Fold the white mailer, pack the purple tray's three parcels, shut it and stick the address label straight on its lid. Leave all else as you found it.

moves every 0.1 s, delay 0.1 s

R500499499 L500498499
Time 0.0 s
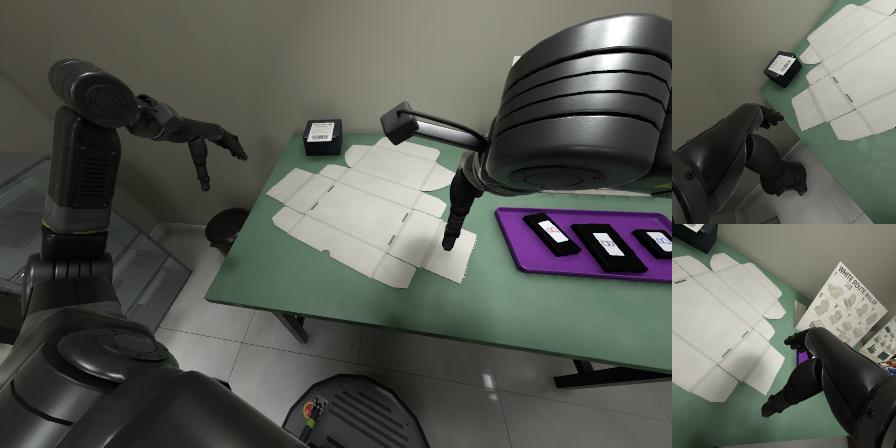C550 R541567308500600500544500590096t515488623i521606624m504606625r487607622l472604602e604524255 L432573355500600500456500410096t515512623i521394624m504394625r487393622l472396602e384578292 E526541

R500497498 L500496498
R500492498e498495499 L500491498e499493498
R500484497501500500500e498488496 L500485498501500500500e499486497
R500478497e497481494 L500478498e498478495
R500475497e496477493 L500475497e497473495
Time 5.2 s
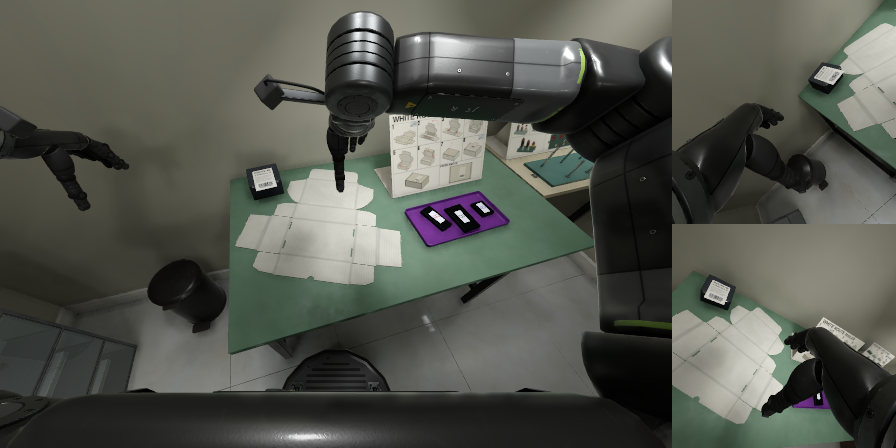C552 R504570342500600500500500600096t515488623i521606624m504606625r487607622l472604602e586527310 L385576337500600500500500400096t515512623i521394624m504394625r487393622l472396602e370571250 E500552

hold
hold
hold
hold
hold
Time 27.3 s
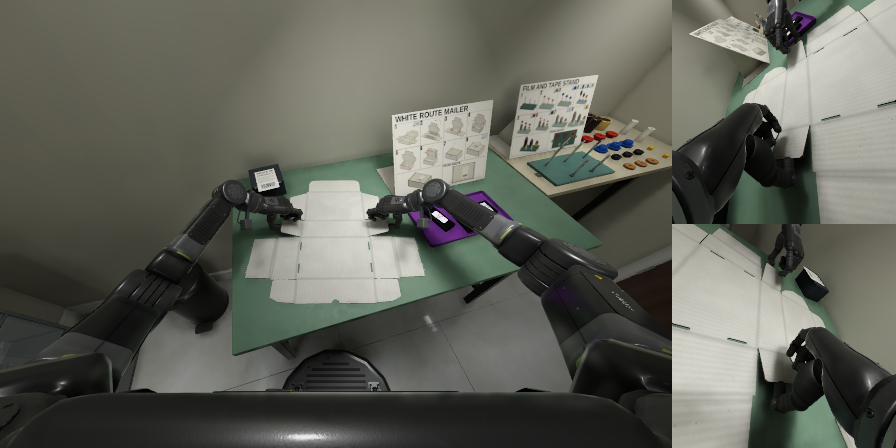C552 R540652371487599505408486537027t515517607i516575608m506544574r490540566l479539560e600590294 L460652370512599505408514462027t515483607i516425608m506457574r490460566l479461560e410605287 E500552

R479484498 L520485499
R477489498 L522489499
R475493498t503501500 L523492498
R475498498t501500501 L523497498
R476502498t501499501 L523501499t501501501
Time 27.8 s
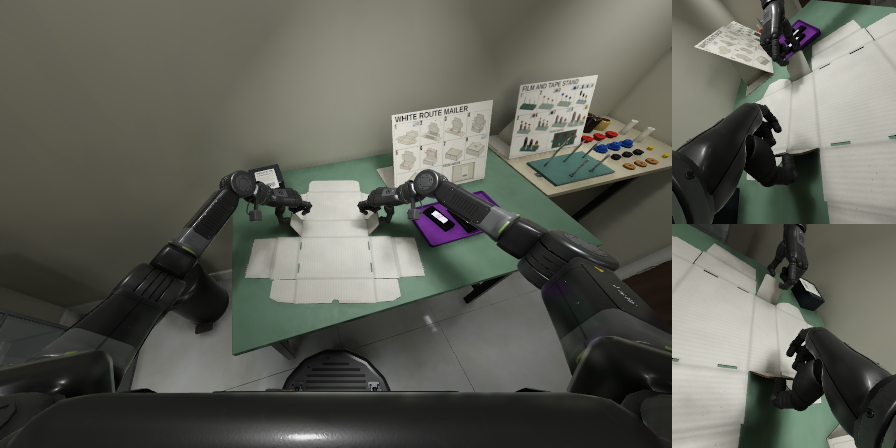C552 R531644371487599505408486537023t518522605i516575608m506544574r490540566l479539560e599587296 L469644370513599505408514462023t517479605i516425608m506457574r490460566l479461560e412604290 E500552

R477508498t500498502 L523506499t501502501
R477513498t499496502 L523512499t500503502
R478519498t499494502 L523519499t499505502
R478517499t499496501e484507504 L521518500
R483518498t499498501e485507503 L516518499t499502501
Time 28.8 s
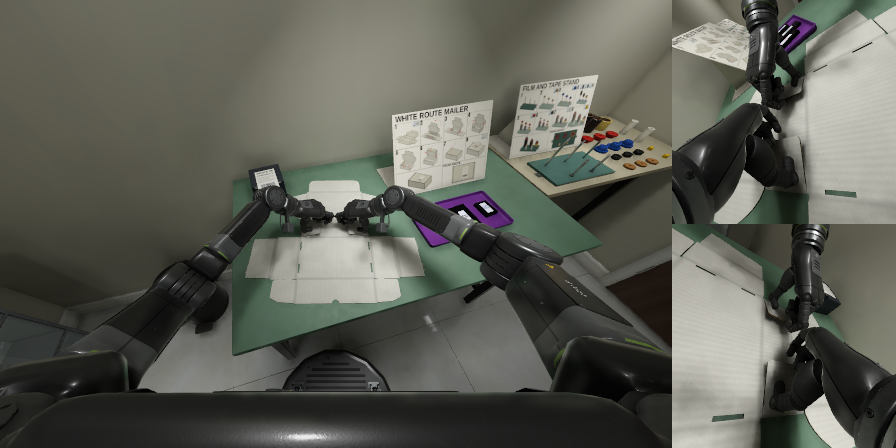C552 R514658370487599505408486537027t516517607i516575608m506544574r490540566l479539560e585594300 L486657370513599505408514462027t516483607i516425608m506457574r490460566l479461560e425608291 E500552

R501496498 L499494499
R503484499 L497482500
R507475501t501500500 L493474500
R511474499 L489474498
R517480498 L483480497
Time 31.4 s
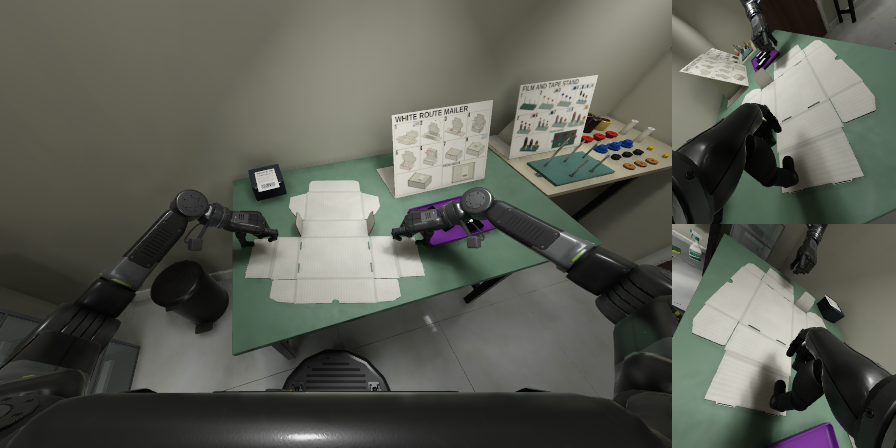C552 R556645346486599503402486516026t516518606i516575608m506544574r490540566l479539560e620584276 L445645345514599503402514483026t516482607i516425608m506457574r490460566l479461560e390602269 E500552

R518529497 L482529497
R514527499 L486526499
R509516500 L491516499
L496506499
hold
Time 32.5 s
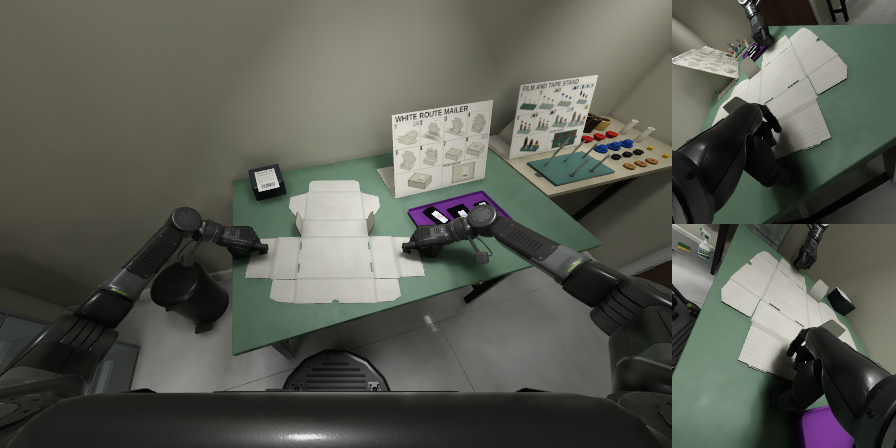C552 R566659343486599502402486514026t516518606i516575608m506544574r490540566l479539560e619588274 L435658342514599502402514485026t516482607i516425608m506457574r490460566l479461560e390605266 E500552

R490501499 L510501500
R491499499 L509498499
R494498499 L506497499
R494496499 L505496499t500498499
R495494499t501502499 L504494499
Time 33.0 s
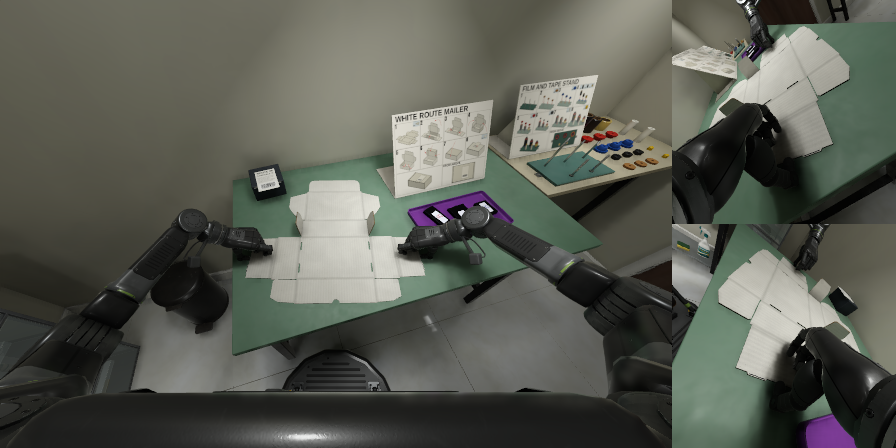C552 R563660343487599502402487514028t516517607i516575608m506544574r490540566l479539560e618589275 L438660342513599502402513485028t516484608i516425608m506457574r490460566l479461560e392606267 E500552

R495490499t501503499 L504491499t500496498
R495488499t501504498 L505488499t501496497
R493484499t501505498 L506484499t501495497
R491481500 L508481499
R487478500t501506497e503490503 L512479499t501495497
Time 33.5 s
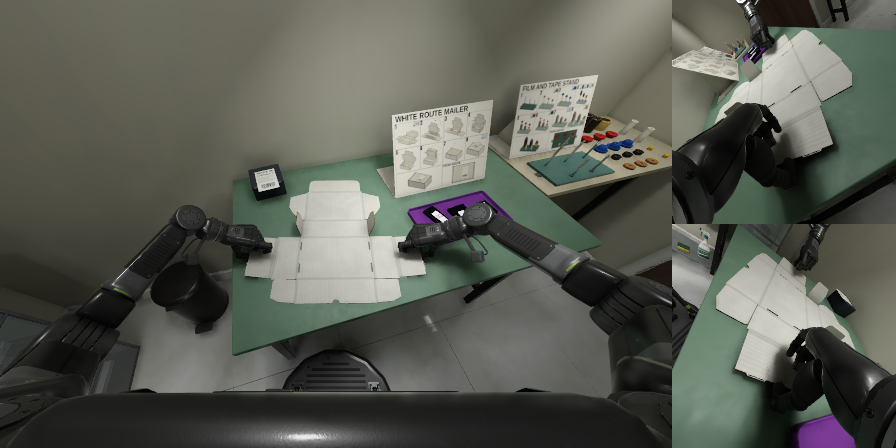C552 R563656343487599502402487514029t516516608i516575608m506544574r490540566l479539560e619588274 L439656342513599502402513485028t516484607i516425608m506457574r490460566l479461560e390604267 E500552

R484478499 L515480499
R481480499t500506497 L518481499
R479484499500499501500 L520484499
R476488499 L522488499
R475492499 L522492500
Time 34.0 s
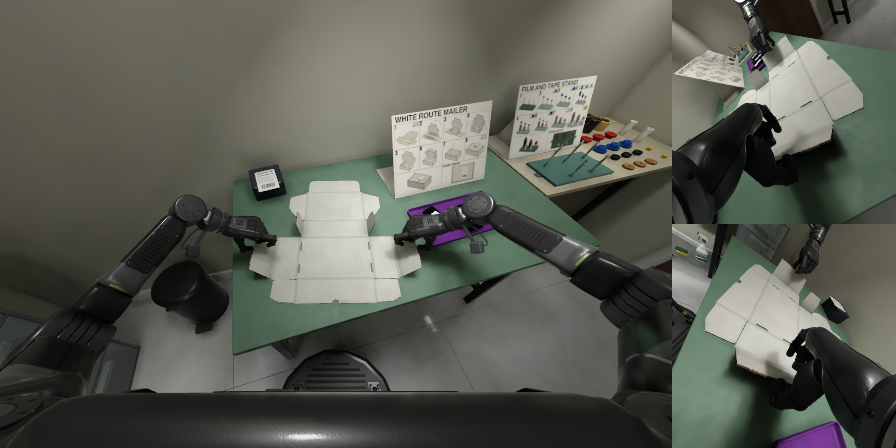C552 R557646343487599502402487514024t517521605i516575608m506544574r490540566l479539560e620584276 L445646342513599503402513485023t517479605i516425608m506457574r490460566l479461560e390603269 E500552

R482497499t499500500 L516496500t501500500
R493501499t499499501 L506500499t501501501
R510507500t499498502 L489506499t500502501
R521511500t499498502 L478510499t501502501
R518511500t499497502 L482509499t500502501
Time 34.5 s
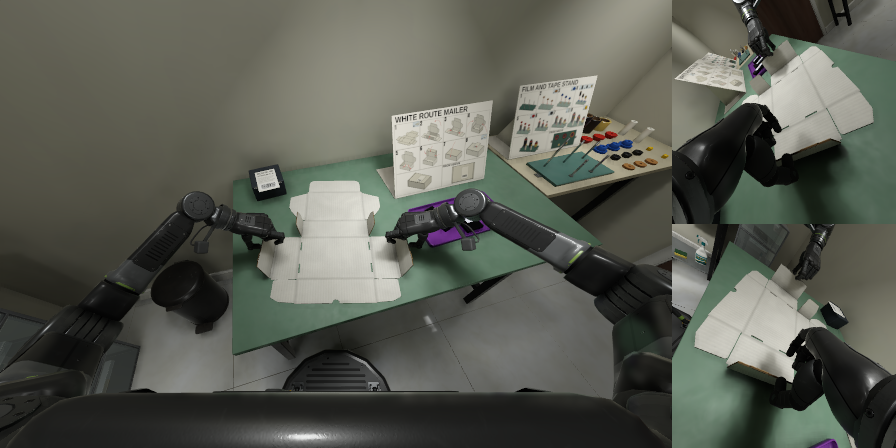C552 R552644343486599502402486513023t517522605i516575608m506544574r490540566l479539560e620584277 L449644342513599503402514485023t517479605i516425608m506457574r490460566l479461560e391603270 E500552

R507506500t498498501 L493505499t501502501
Rt499498501 Lt499501501
Rt500499500 L499499499
R501499499
hold
R501499498500501500500 L499499498
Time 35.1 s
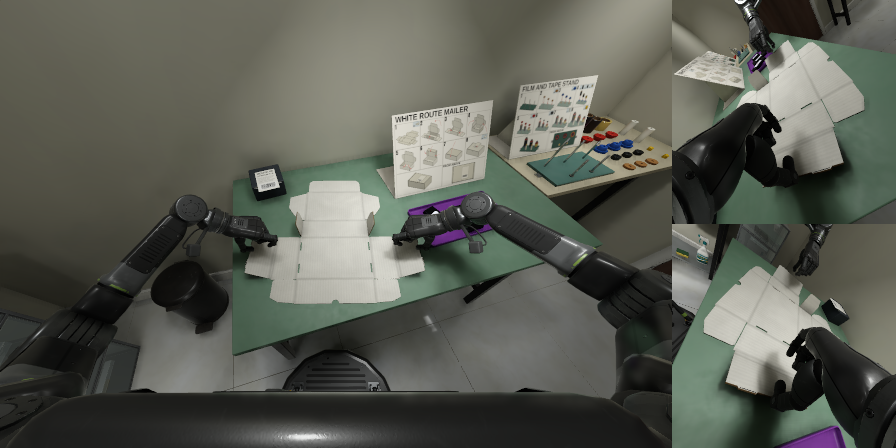C552 R556647343486599502402486513026t516518607i516575608m506544574r490540566l479539560e620584275 L445646342514599502402514485026t516481607i516425608m506457574r490460566l479461560e390603268 E500552

R503498491500503500500 L496498492500498500500
R505497482500505500500 L495497482500495500500
R500495468500509500500 L501495469500491500500
R492494458500513500500e523481469 L510495457500487500500e476490459
R485499454500514500500 L516499455500486500500
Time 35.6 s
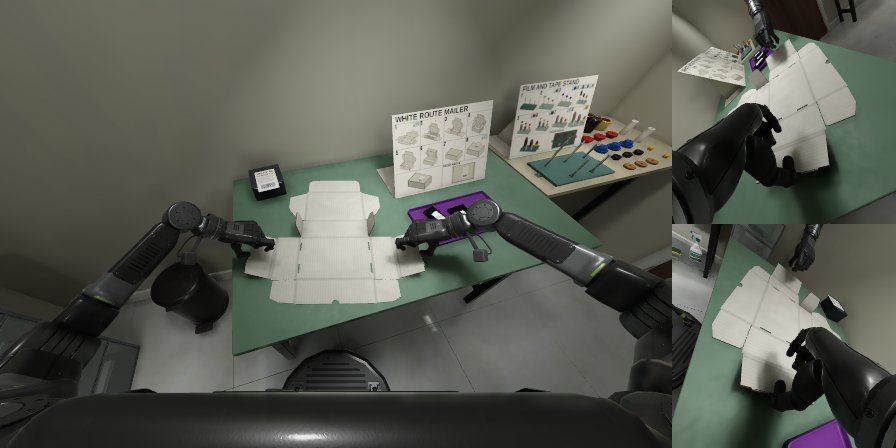C552 R558646336486599503403486520026t516518606i516575608m506544574r490540566l479539560e625582268 L444646335513599503403514479026t516481607i516425608m506457574r490460566l479461560e385602260 E500552

R482506460500512500500 L518506460500488499500
R481517473500508501500 L519517475500493499500
R481526487 L519527488500496500500
R483531496 L517531497
R486528500 L514528500
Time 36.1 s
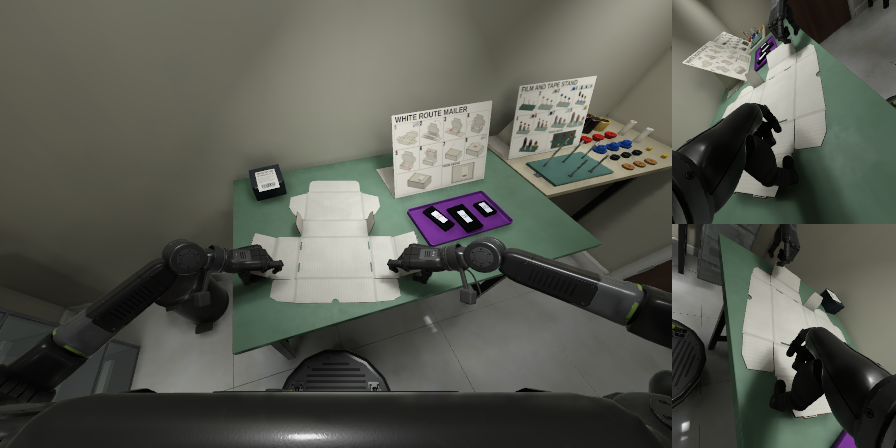C552 R549651321487599505408486537026t516518606i516575608m506544574r490540566l479539560e629579261 L452651320513599505408514463026t516481607i516425608m506457574r490460566l479461560e381602247 E500552

R492517500 L508517501
R497506500 L503506500
hold
hold
L500500500
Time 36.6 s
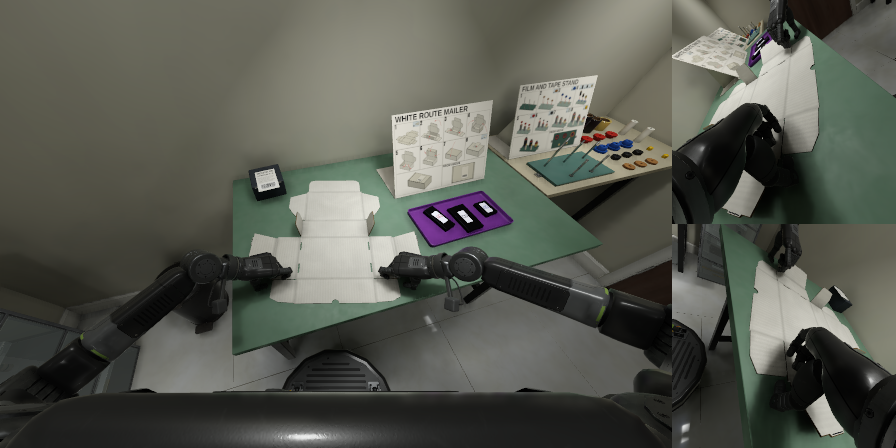C552 R545659320486599505408486536026t516518606i516575608m506544574r490540566l479539560e626584263 L456659320513599505408514462026t516481607i516425608m506457574r490460566l479461560e385606247 E500552

hold
R500500501 L500501501
hold
R500499501
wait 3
R499503500 L501502500
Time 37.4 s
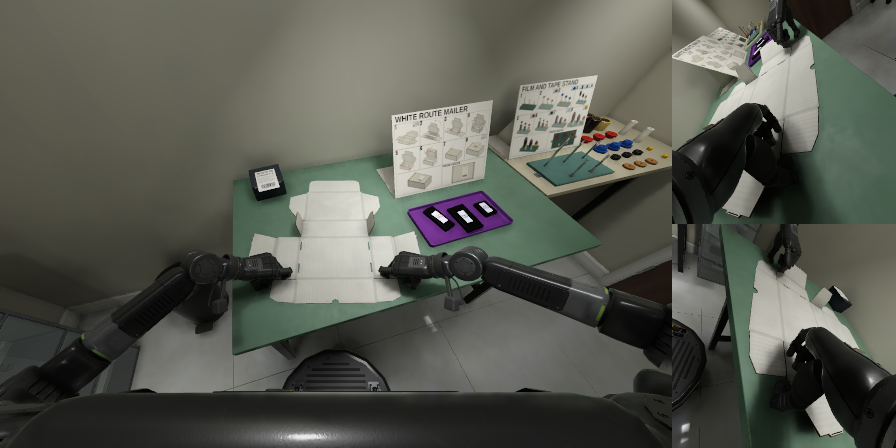C552 R545659321486599505408486536026t516518606i516575608m506544574r490540566l479539560e626584263 L456659320513599505408514462026t516481607i516425608m506457574r490460566l479461560e385606247 E500552

R498506500 L502505500
R495505500 L505505500
R493501500 L507501500
R492499500 L507499501
R493498500 L507497501
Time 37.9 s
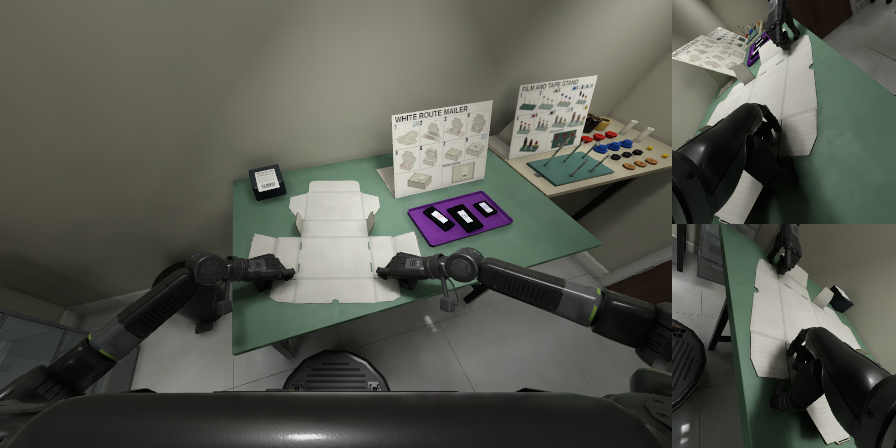C552 R544661321486599505408486536026t516518606i516575608m506544574r490540566l479539560e625586264 L458661320513599505408514462026t516481607i516425608m506457574r490460566l479461560e386607247 E500552

R495496500 L505495500
R495493500 L504493500500500499500
R496490500t502502499 L504491500t501498498
R495488500t502503499 L504489500t502497498
R494485500t502504498 L506485500
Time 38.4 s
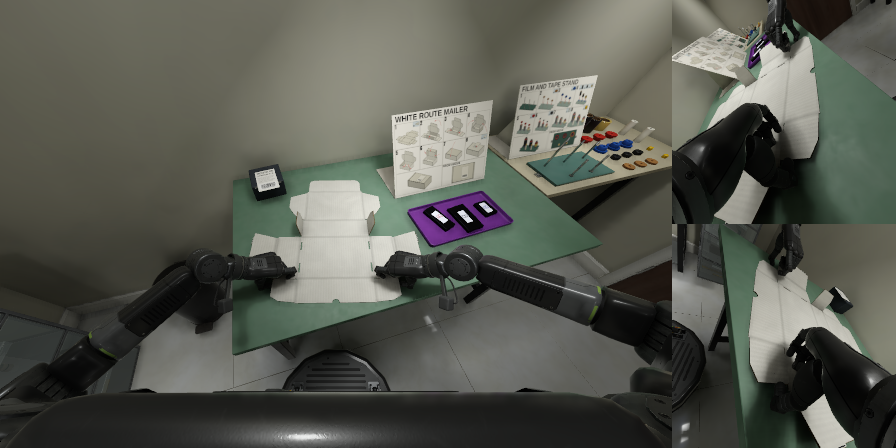C552 R542658321487599505408486536028t515516608i516575608m506544574r490540566l479539560e625586264 L459658320513599505408514463028t515484608i516425608m506457574r490460566l479461560e386607248 E500552

R491482500 L508482500
R488481500t503505498 L511481500t503496498
R485480500 L514481499
R482482500t503505498 L517482500
R480485500e495501510 L519485500t502497498
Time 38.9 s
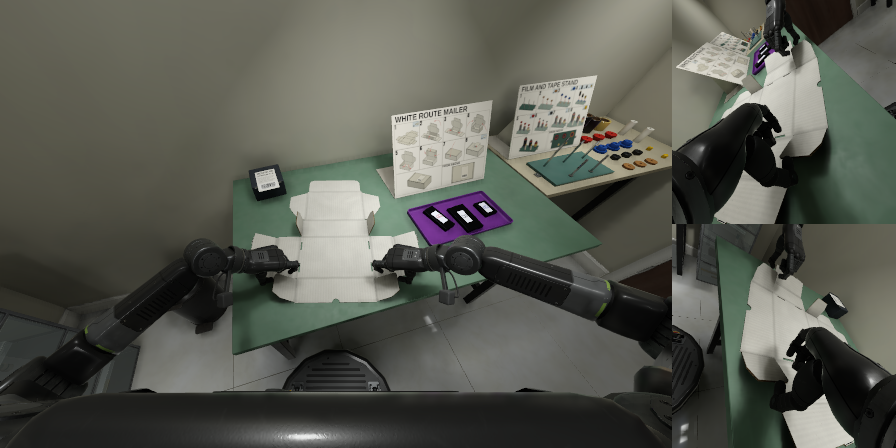C552 R539649321487599505408486536026t516518606i516575608m506544574r490540566l479539560e626583265 L463649320513599506408514463025t516481606i516425608m506457574r490460566l479461560e386606251 E500552

R477489499 L521489500t502498499
R475493499 L522493500
R475498499t501500500 L523497500t502501500
R477502499t500498501 L523501500t502502501
R477507500 L523507500
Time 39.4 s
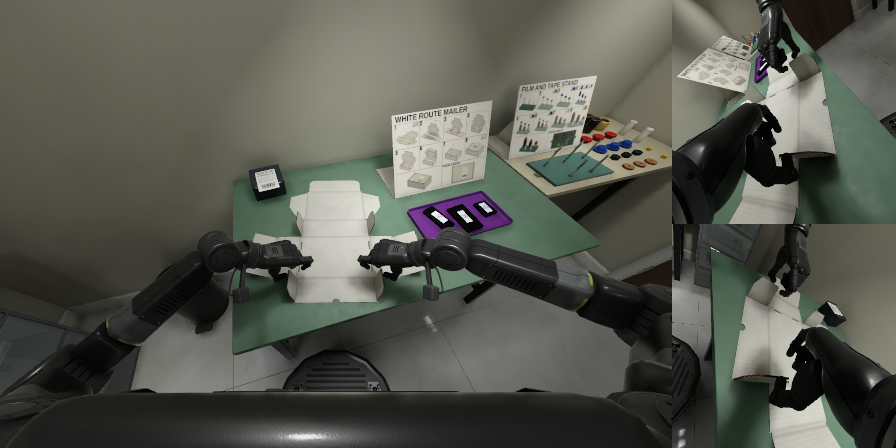C552 R528644321487599505408486536022t518523604i516575608m506544574r490540566l479539560e623586271 L473644321513599506408514462022t517478604i516425608m506457574r490460566l479461560e391610256 E500552

R477512500t500496502 L523512500t501504502
R478518500t499495502 L522518500
R479517499t499497502 L521517500t499503501
R484519499 L516519499
R488521499t499499501 L511521499t499501501
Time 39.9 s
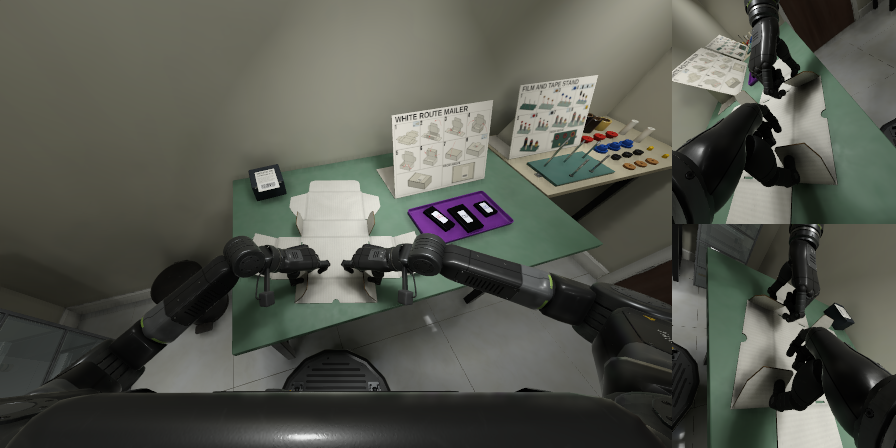C552 R517650320487599505408486536026t517518607i516575608m506544574r490540566l479539560e615594274 L484650320513599505408514462027t518482606i516425608m506457574r490460566l479461560e399616258 E500552

R493524500 L507524500
R495524499 L504524500
R498516500 L501516500t499499500
R499505500 L500505500
R501495500 L499494500t499500500
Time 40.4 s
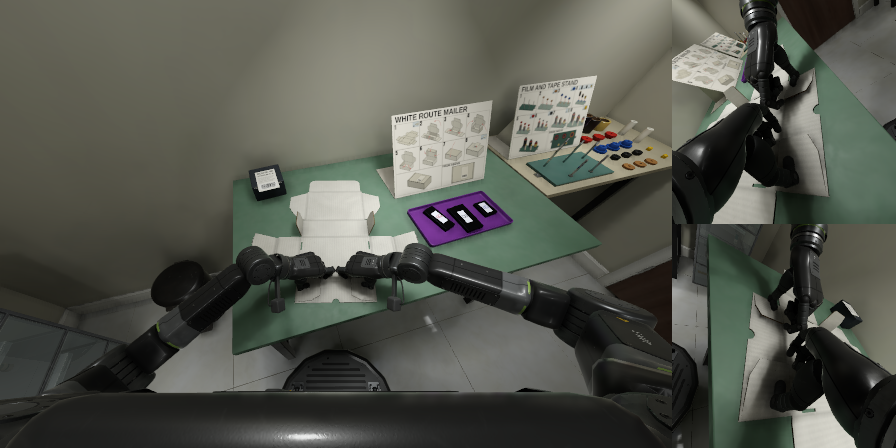C552 R514659321487599505408486536026t515518606i516575608m506544574r490540566l479539560e610599275 L487659321513599506408514462026t516482606i516425608m506457574r490460566l479461560e403619257 E500552

R503484500 L498483501e498498501
R507476501t501500500 L493475501e494495502
R511476500 L488476499
R517480500 L482481499
R523485500 L477485500
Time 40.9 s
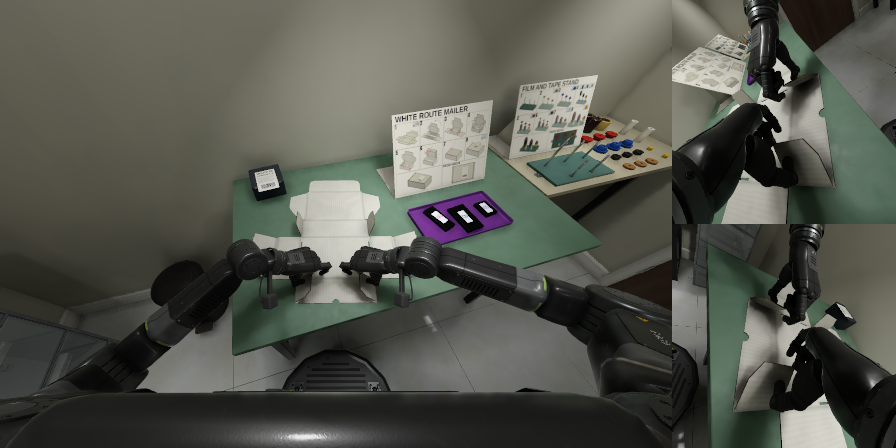C552 R518651320487599505408486536026t516518607i516575608m506544574r490540566l479539560e614595274 L484651320513599505408514462026t516482606i516425608m506457574r490460566l479461560e401617257 E500552

R529493500 L472492500
R529497500 L471498500
R520500500 L480500500
L491500500
hold
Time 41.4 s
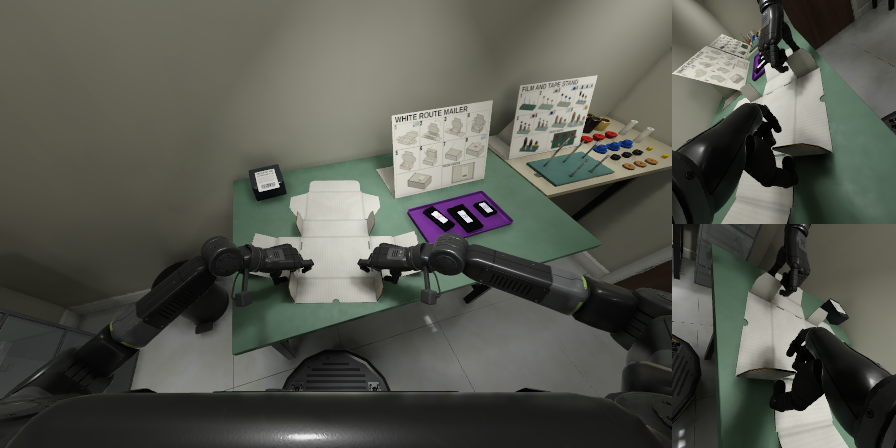C552 R530648321486599505408485536026t516518607i516575608m506544574r490540566l479539560e622587270 L472648320513599506408514462026t516482606i516425608m506457574r490460566l479461560e391611254 E500552

hold
hold
R500499500
R500497500 L500498500
R502489500 L498489500
R505479501500501500500 L495479500
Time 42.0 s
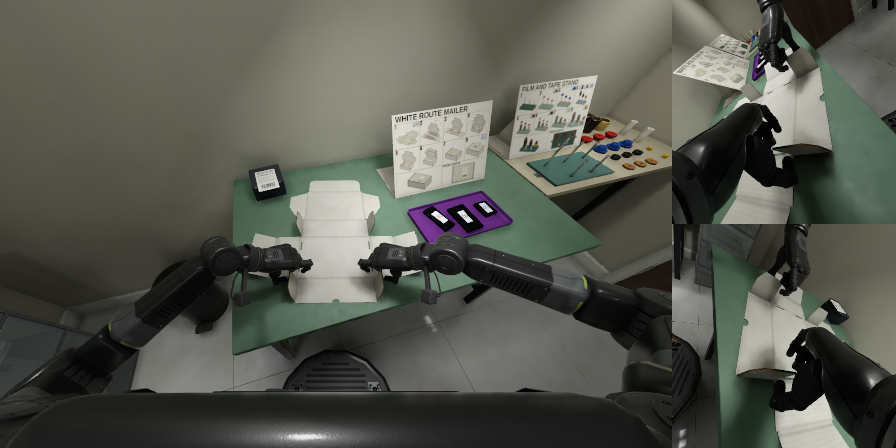C552 R530648320486599505408486536026t516518607i516575608m506544574r490540566l479539560e622587269 L472648320513599505408514462026t516482606i516425608m506457574r490460566l479461560e391610254 E500552

R507470503499503498500 L494470503499498501500
R506466506498506497500 L494466506498494503500
R505465512497509495500 L496465512497490505500
R503468516497512493500e497490515 L497468515496488507500
R502470517496513493500e494490519 L499470516496487507500
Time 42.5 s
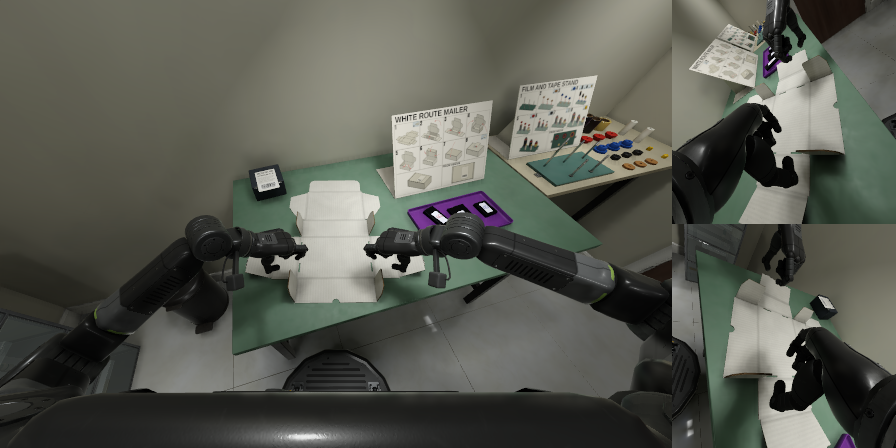C552 R533633324492600503411491545026t516518607i516575608m506544574r490540566l479539560e624582271 L469633323508600503412509453026t516482606i516425608m506457574r490460566l479461560e389607259 E500552

R502474515497512493500 L499474515497488507500
R501483509498507496500 L500484509498493504500
L500493503
hold
hold
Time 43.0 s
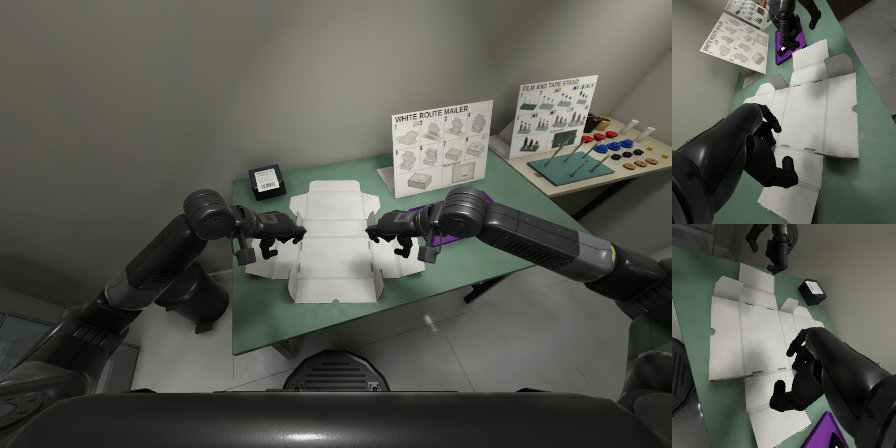C552 R534624328499600500418499557026t516518607i516575608m506544574r490540566l479539560e622578276 L469624328500600500418500442026t516482606i516425608m506457574r490460566l479461560e393605269 E500552

hold
hold
hold
R499500499
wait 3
Lt500500501i500497501
Lt501509509i500488504m499496512r500500506l500501501
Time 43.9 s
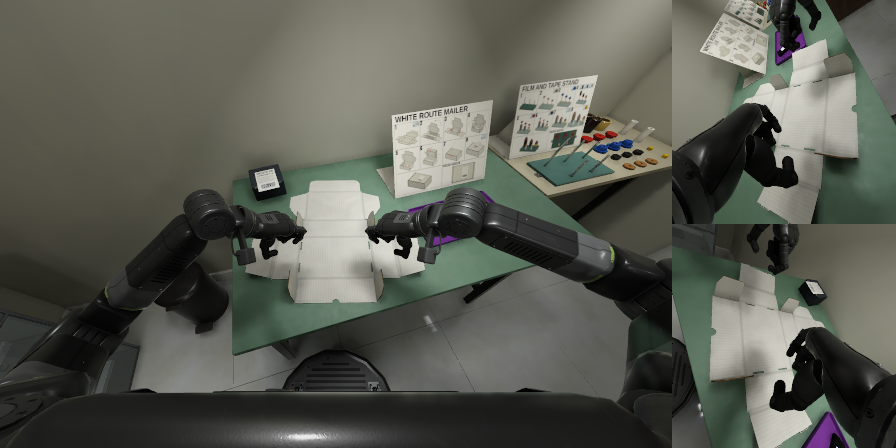C552 R534625328499600500418499557026t516518607i516575608m506544574r490540566l479539560e622579277 L469624328500600500418500442026t516482606i516425608m506457574r490460566l479461560e393605269 E500552

Lt501525514i501465506m498473535r498490529l501501514
Lt500541507i503456501m498435538r496456547l497481539
Lt498543492i505461494m499421520r494419534l492439539
Lt498531486i504479493m500443501r496426512l489419511
Li502491496m500474494r502451491l493434485
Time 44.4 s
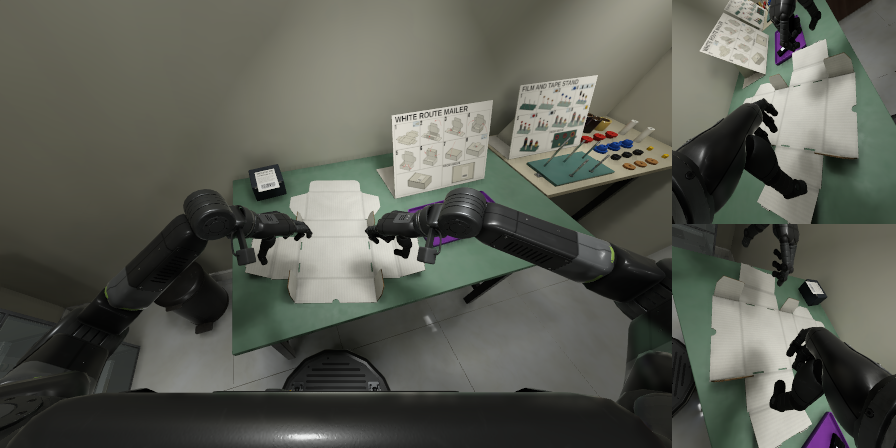C552 R534625328499600500418499557026t516518607i516575608m506544574r490540566l479539560e622579277 L469624328500600500418500442096t517514620i518385613m504415616r487438608l478455589e393605269 E500552

Lm500490495r503481491l499471483
Lr503491495l501492492
Rt500499501i500503501m500500501 Ll500496496
Rt501491509i500512504m499504512r500499505l500500501
Rt501475513i501535506m498527534r499509529l500500515
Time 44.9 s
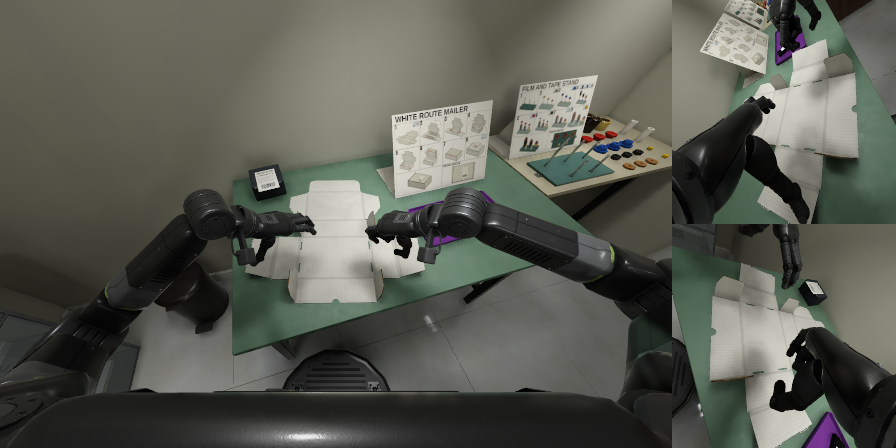C552 R534625328499600500418499557027t516518607i516575608m506544575r490540566l479539560e622579277 L469624328500600500418500442096t515537606i521370607m504370608r488370605l470378587e393605269 E500552

Rt500460507i503544501m498565538r495545548l496519540
Rt497457492i505539494m499578520r495576537l492561539
Rt497470488i504521493m500557501r499575511l490581511
Rt499485490i502509496r501546493l494566484
Rm500510495l498532480
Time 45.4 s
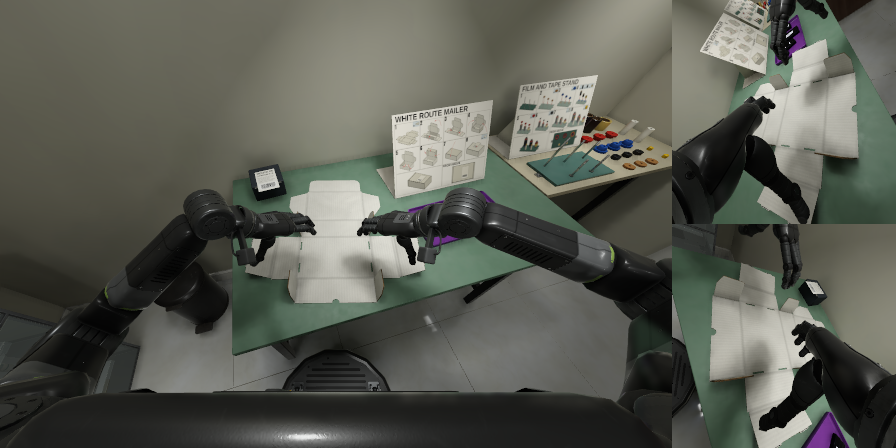C552 R534625328499600500418499557096t514472613i520627608m504620613r485608615l471593605e622579277 L469624328500600500418500442096t515537606i521370607m504370608r488369605l469376585e393605269 E500552

Rt501497496m500506497r501510494l500510490
R495497501500501500500t500507506i500495505m500497505r500497504l503494507 L498501498499497497500t500495505i500506505m500505505r500506505l502505506
R486493504500502500500t500512510i500489509m500489510r500490508 L496503496498493491500t500489509i500511509m500511509r500512509l502510511
R473493509500504500500i500487510m500488510l502491509 L494504494498490486500t500488509i500512510m500512510r500512510l502511511
R460498513500506499500t500509505i500486509m500487508r500488508l500491508 L493505493498489484500t500490507i500512509m500512509r500512509l501511509
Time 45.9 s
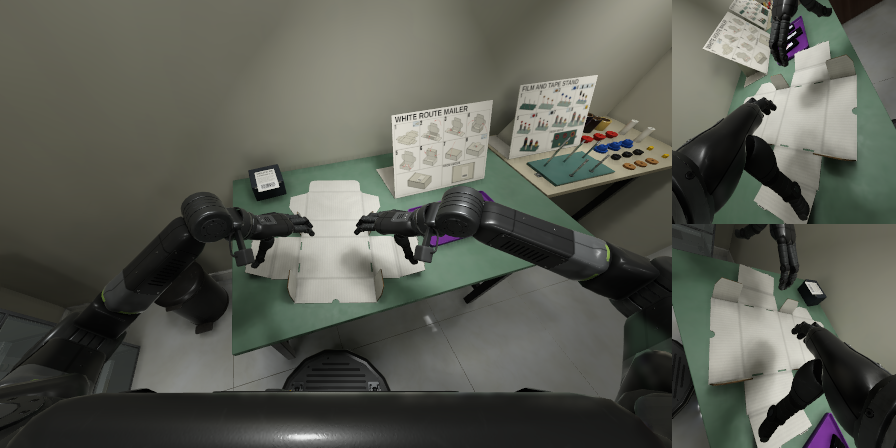C552 R531624329499600500418499558096t515470612i521625612m504624614r488623611l471618591e620579279 L468625327505600499421504439096t515532611i521376612m504374613r488375609l471381590e391606266 E500552

R452503516500507499500t500506503i500487508m500487508r500489507l500489509 L493505493498488483500t500494504i500513508m500512508r500511508l501509507e493508462
R449505517500508500500i500488507m500487506r500489506l500490508 L494506493498488484500t500496502i500507504m500508505r500506504l500504503
R453510517501508500500t500503502i500489505m500488503r500488503l501491506 L494506493498488484500t500496502i500506503m500506503r500506503l500503502
R458517516501507500500t500504503i500488503m500488501r500489501l501491505 L495506492497488484500t500495503m500503502
R471526513t500508504i500491501m500495500r500495500l500496502 L495505492497488484500t500495503i500501500m500501500
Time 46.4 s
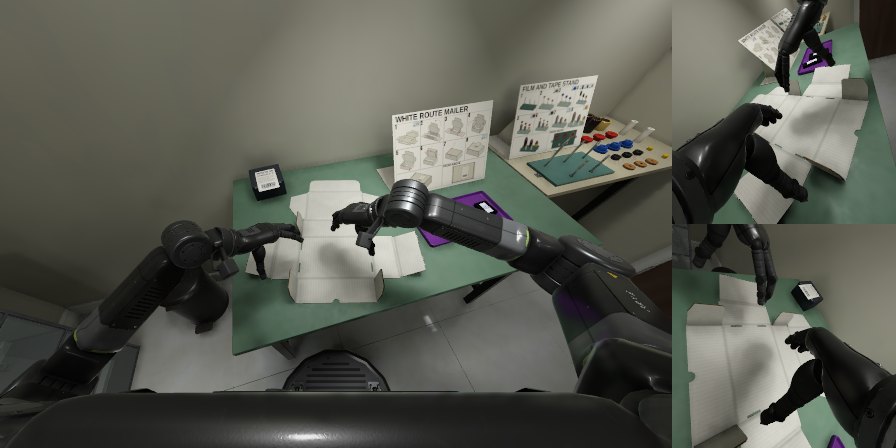C552 R509625337500600500426500567096t515480619i521605624m504604625r488605622l472603603e601588294 L466628324533594499439521424096t515520619i521391622m504390624r488389620l472393601e388609248 E500552

R485535509501502501500t500510504m500495500r500496500l500497502 L496505492498489484500t500496501i500506502m500504501
R496542506t500513503m500498500 L496506492498489484500t500499500i500501501m500501500
R501544505t500504501i500499500e496515491 L496507492498488484500t500496501
R502541504500500500500t500515503i500492501m500495500 L496506492497488484500t500488503i500503500m500502500
R502537503t500503500i500499500m499500500 L496506492497488484500t501479504i500509502m500505501
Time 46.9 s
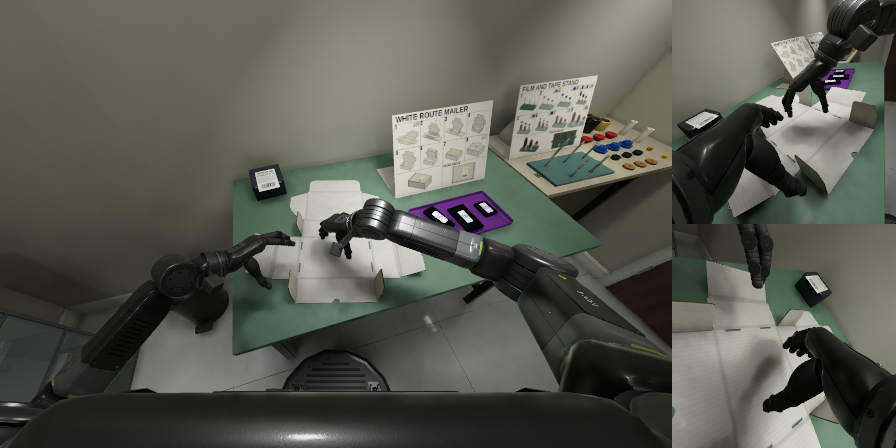C552 R501643342500600500429500570087t515494624i521596625m504596625r488597622l472597606e591597295 L465630320558581505463532413096t515515621i521394624m504393625r488392621l472396603e389611230 E500552

R501530500t500510501i500496500m500498500 L496507493498489484500t500502500i500499500m500499500
R501521500t500498499i500504500m500502500 L496507493498488484500i501495499e515505469
R501515500i500503500 L496507492498488484500e518505470
R501513500t500496499 L497507492497489484500e519505472
R502513499 L497508492497489484500
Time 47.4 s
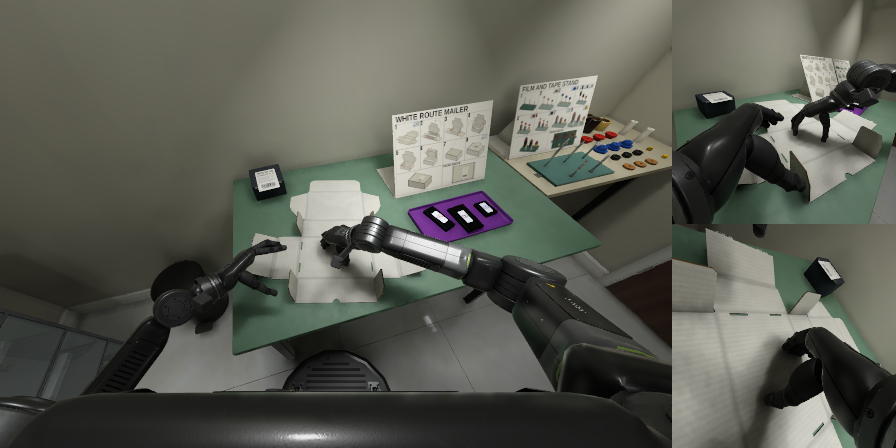C552 R501656343499600500429499570079t515500625i521595626m504593625r488597622l472597606e590601292 L463633317577562516491534406096t515512623i521396625m504393625r488392621l472396602e396613215 E500552

Rm500504501 L498509494497488484500i500497499
R503513498m500505501 L499511494497488484500
Rm500506501 L500512495498488484500
Rt501500500m500507501 L503516496498490486500
Rm500508501 L508521500498491488500
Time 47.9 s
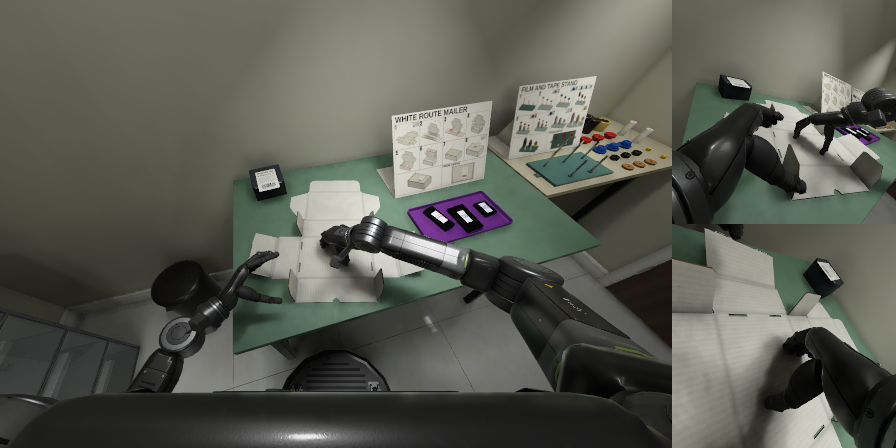C552 R500657344499600501429499571082t514497624i521595626m504592624r488597622l472597606e589602293 L462637314587540530520528406096t515513622i521393624m504393625r488392621l472396602e411617202 E500552

L513524503498494491500
Rm501509502 L516525507e526510505
Rm501510502 L513519507e508506508
Rt501499501 L507511505e500502505
Rt501499501m500511501 Le498500500
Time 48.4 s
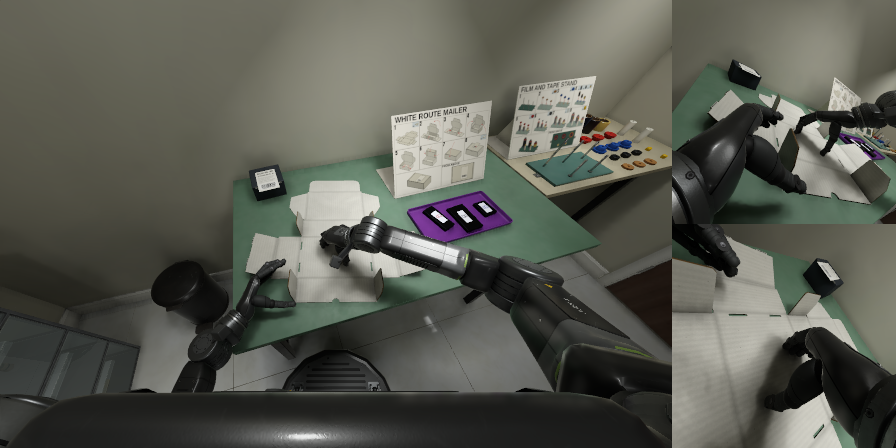C552 R500657344499600501429498570081t515498624i521596626m504593625r488597622l472597606e588602293 L467648316588529537531523408096t515513622i521393624m504393625r488392621l472396602e427623201 E500552

Rm500512501 L500500501
Rm500512500
hold
Rt501498500i500501500m500507500l500501500
Rt501503500i500498500m500498500l500499500
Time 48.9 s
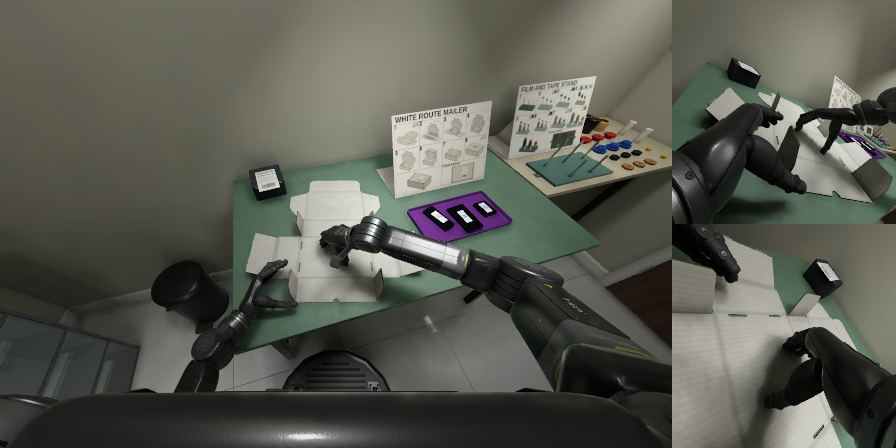C552 R500657344499600501429498570084t515498625i521596626m504598625r488597622l472597606e588602293 L468649316588529537531523408096t515513622i521393624m504393625r488392621l472396602e427623202 E500552

Rt501510501i500495501m500495500 L500500502
Rt501517501i500491501m500493500
Ri500493501
Rt501515502i500494501
Rt501512502i500495501m500496501
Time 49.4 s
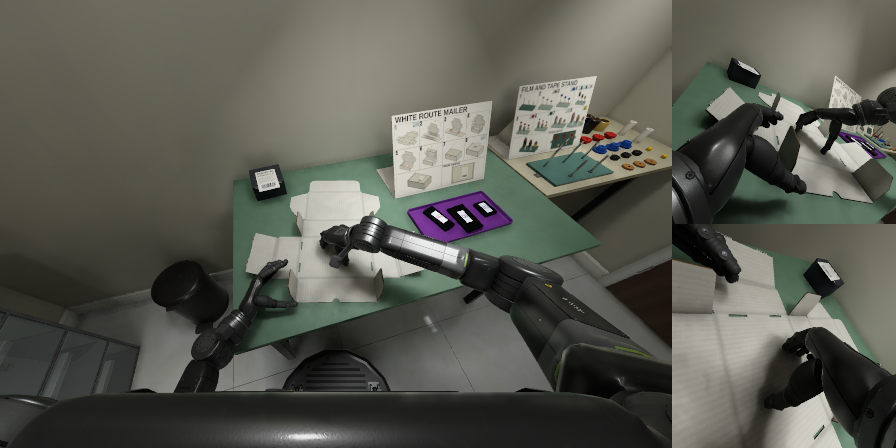C552 R500657344499600501429499570082t514498625i521594626m504596625r488597622l473593608e588602293 L468649316588529537531523408096t515513622i521393624m504393625r488392621l472395602e427623202 E500552

Rt501510501i500497500m500497501
Rt501509501m500498501
Rt501510501i500497500
Rt501509501
Rt501507501i500499500
hold
Rt501506501m500499501
Rt501505500i501500500
hold
Rt501504500
Ri500501500m500500501
Rt501503501
Ri500502500
Rt501502501m500501501 L500500502
L500500508
L500500514
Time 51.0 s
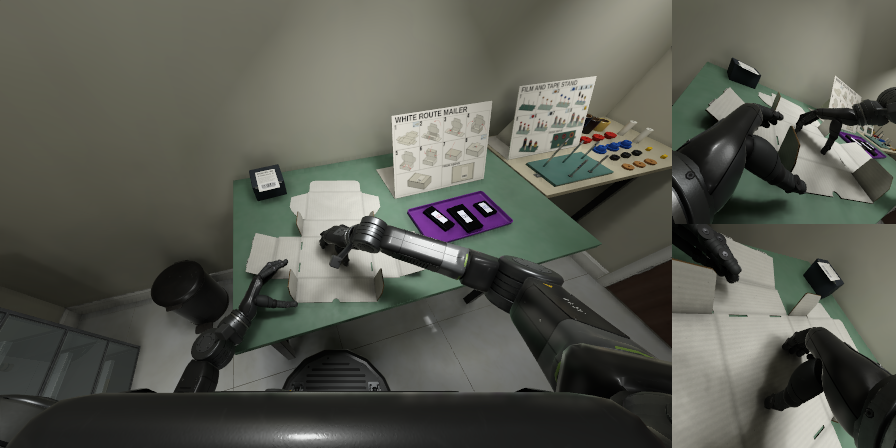C552 R500657344499600501429499570082t514497625i521594626m504594625r488597622l473593608e588602293 L468649316588529537531523408096t515513622i521393624m504393625r488392621l472395602e427623202 E500552

Rt501503500 L500498515
Rt501505501i500499500m500500501 L500495512500500499500
L501491510501500498500
Rt501504501 L502489510501500497500
Rt501503500 L502488512500500496500
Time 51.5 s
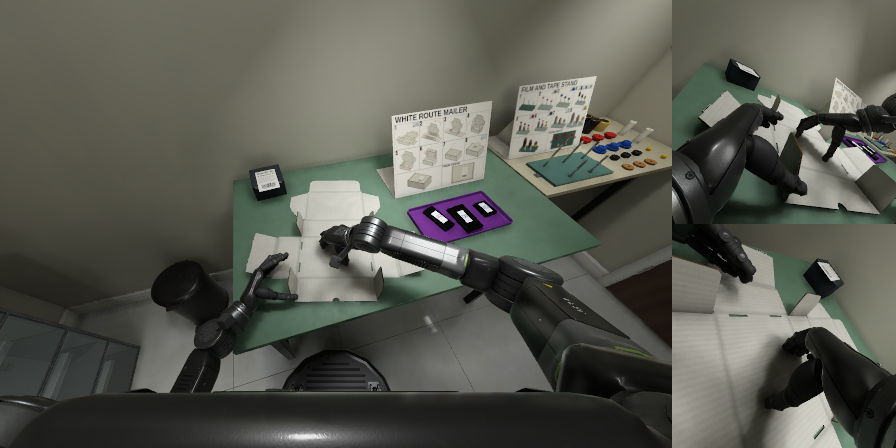C552 R500657344499600501429499570082t514498625i521594626m504594625r488597622l473594607e588602293 L468647321589528537531523408096t515515622i521393624m504393625r488392621l472395602e425624207 E500552

Rt501504500 L502488514500499496500t500497501
L502488516501499496500t500496502
Rt501503501 L501489518501499496500
Ri500501500m500501501 L501490521501500496500t499493503
Rt501502501 L500492522501500496500t499490504
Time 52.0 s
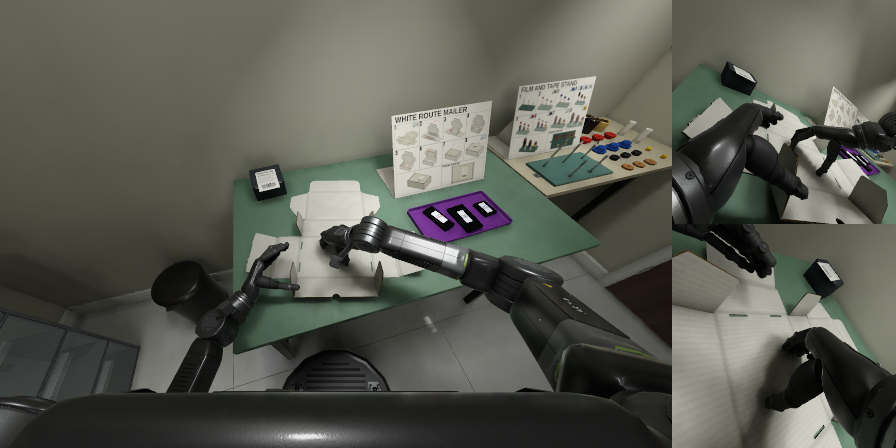C552 R500657344499600501429499570082t514498624i521594626m504595625r488597622l473594607e588602294 L469641327590522538533522408096t516519620i521393624m504393625r488392621l472395602e424626212 E500552

Rt501501500 L500494523501500496500t498488504
Rt501503500 L500496523501499496500t497488504e502506519
Rt501505501i500499500m500500501 L500498523501499496500t495490503
Rt501504501 L499500522501499496500
Rt501503501 L499502521501499497500t494493502
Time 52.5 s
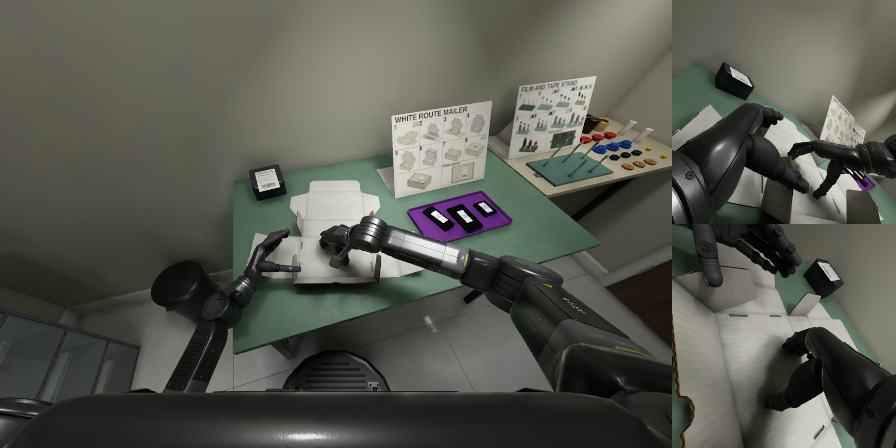C552 R500657344499600501429499570082t514497624i521594626m504594625r488597622l473594607e588602294 L469638336591515538534521408096t519514623i521393624m504393625r488392621l472395602e424629221 E500552

Rt501502500i500501500m500501501 L499504520501500497500t494494501
L500506518501500497500t494496501
L500507516501500497500t494497500
L500505511t494499500
Lt494500499
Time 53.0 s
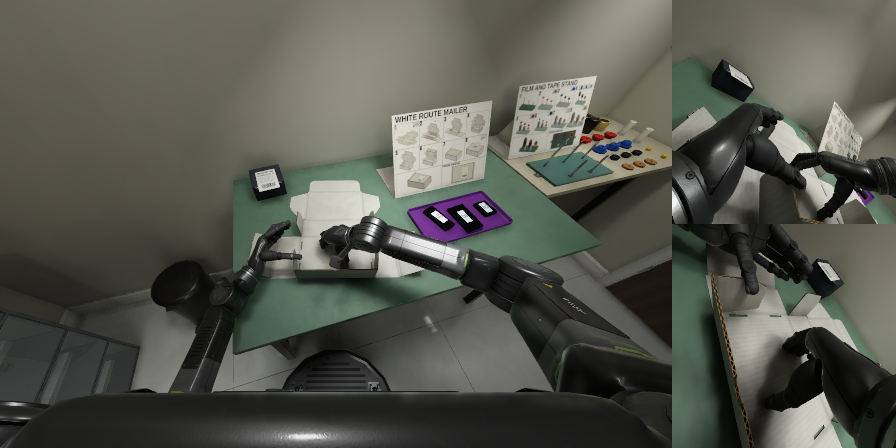C552 R500657344499600501429499570082t514497624i521595626m504594625r488597622l473594607e588602293 L469639345592508538536519409096t516509624i521393624m504393625r488392621l472395602e429631229 E500552

Rt501502501 Lt495501499
Lt495502498
Lt495504498
Rt501501500 Lt494504498
Rt501504500i500499500m500501501 Lt493504498
